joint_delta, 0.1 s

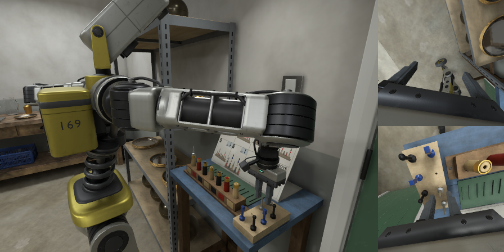R joints 89 57 -115 97 -94 65 -136, 435 -310 67, 0 0 -100, 6 100 0, 28. L joints 94 139 -106 134 -102 83 -133, 120 471 144, 0 0 -100, 78 -63 0, 110. Torso joints 485. Base. Camera -79 -628 482, 54 80 -28, 83 -56 -2

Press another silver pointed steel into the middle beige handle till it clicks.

R477486489480491469501500 L501499490498493493500500 T504 B500500500
